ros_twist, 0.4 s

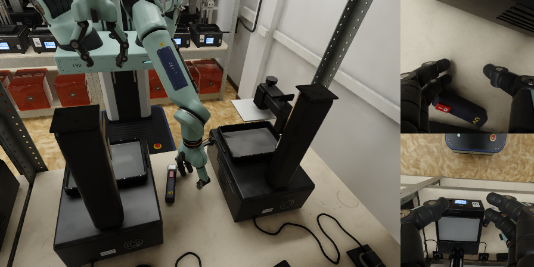R 448 -50 372, 0 0 -100, 0 100 0, 63, tips 0 -44 176, 15 42 178, -15 42 178. L 698 188 31, -1 8 -100, 94 34 2, 55, tips 0 39 177, 15 -38 179, -15 -39 180. Camera 1187 4 694, -70 28 -66, 30 95 8

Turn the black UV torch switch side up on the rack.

right_twist: {linear: {x: -0.001, y: 0.001, z: 0.000}, angular: {x: 0.00, y: 0.00, z: 0.00}}
right_gripper: {position: 0.064}
right_thumb: {thumb_x: 0.000, thumb_y: 0.000, thumb_z: 0.000}
right_index: {index_x: 0.000, index_y: 0.000, index_z: 0.000}
right_middle: {middle_x: 0.000, middle_y: 0.000, middle_z: 0.000}
left_twist: {linear: {x: -0.004, y: -0.020, z: 0.055}, angular: {x: 0.01, y: -0.08, z: -0.80}}
left_gripper: {position: 0.055}
left_thumb: {thumb_x: 0.000, thumb_y: 0.000, thumb_z: 0.000}
left_index: {index_x: 0.000, index_y: 0.000, index_z: 0.000}
left_middle: {middle_x: 0.000, middle_y: 0.005, middle_z: -0.008}
